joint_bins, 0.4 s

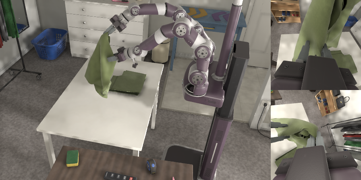R joints -29 39 -1 51 -2 42 -63, 647 125 567, 67 34 -66, 73 -11 68, 7. L joints 3 1 37 98 143 21 -151, 596 170 435, 87 -17 -47, -19 -98 1, 37. Torso joints 805. Base. Camera 26 1530 1264, 23 -77 -59, -95 -31 3

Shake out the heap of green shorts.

128 128 128 128 128 128 128 12 128 128 128 128 127 128 129 87 128 128 128 128
